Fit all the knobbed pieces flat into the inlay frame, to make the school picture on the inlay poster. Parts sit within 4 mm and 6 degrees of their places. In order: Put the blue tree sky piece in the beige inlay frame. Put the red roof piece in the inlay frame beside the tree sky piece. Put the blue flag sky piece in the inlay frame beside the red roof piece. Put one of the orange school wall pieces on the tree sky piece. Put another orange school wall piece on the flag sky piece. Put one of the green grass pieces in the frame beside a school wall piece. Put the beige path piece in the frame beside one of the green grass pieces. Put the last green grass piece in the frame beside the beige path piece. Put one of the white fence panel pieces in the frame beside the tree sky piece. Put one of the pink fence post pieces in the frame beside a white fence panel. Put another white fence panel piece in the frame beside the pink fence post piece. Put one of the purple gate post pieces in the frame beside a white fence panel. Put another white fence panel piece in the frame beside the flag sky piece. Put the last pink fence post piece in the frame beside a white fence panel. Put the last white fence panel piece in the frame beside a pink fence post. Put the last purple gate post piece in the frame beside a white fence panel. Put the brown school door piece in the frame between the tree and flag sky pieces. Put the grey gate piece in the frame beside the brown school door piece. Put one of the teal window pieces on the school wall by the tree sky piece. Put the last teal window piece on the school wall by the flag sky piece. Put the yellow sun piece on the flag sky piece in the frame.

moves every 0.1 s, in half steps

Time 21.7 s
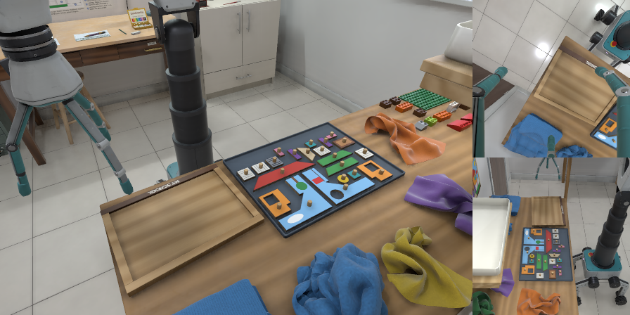C539 R436583338500600500585500552175t500404700i583548700m417548700e357510379

R501498503t500502500i498499500m502499500
Rt500504500i495497501m505497501
Rt500521506i481489506m519489506
Rt500521505i481489505m519489505
Rt500521504i481489504m519489504
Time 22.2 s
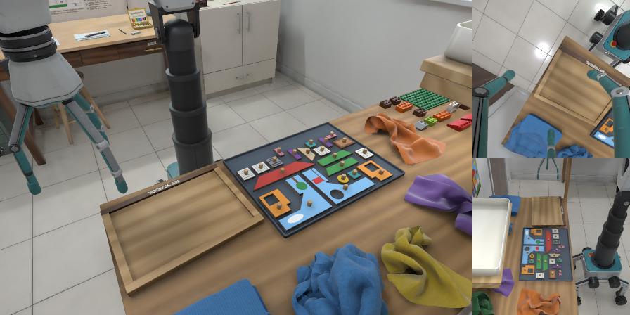C539 R436583338500600500585500552142t500422704i567539704m433539704e357510379

Rt500522503i481489503m519489503
Rt500522502i481489502m519489502
Rt500522501i481489501m519489501
Rt500518500i483490500m517490500
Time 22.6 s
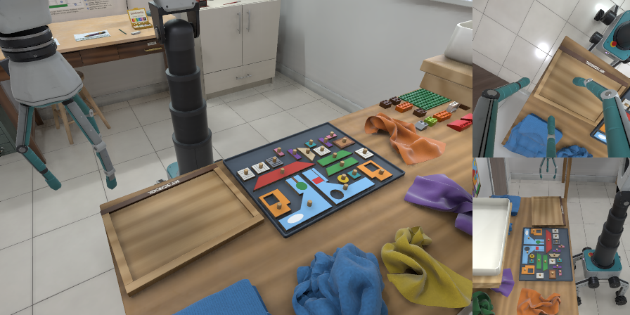C539 R436583338500600500585500552088t500450707i544525707m456525707e357510379

Rt500514499i487492499m513493499
Rt500510498i490495498m510495498
Rt500507498i494497498m506496498
Rt500507497i494497497m506497497
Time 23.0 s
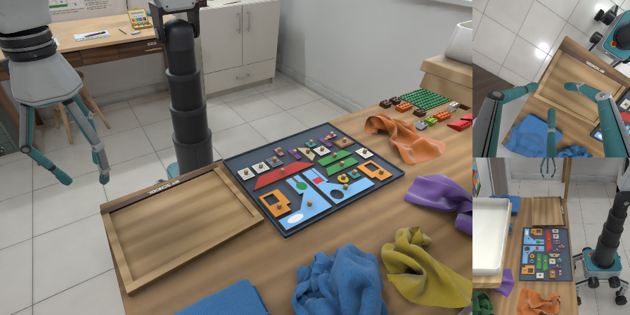C539 R436583338500600500585500552055t500466705i529517705m471517705e357510379

Rt500507497i495497497m505497497
Rt500507497i495497497m505497497
Rt500507497i495497497m506497497
Ri495497497m505497497
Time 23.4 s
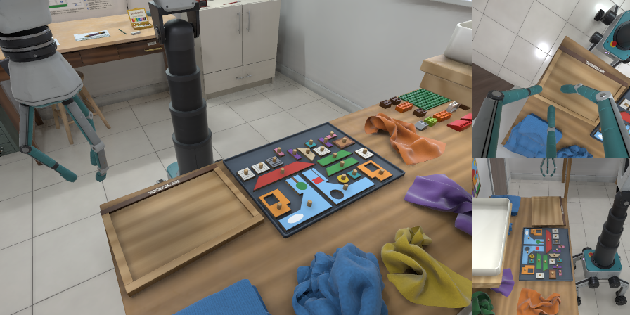C539 R436583338500600500585500552038t500475701i522513701m478513701e357510379

R500496504i497498498
R502494505t500501499
hold
R502494505
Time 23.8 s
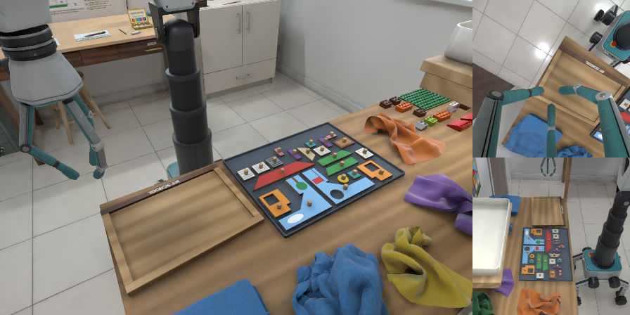C539 R436582338500600500585500552031t500478699i519511699m481511699e357510379

hold
hold
hold
B500504500
B500513500
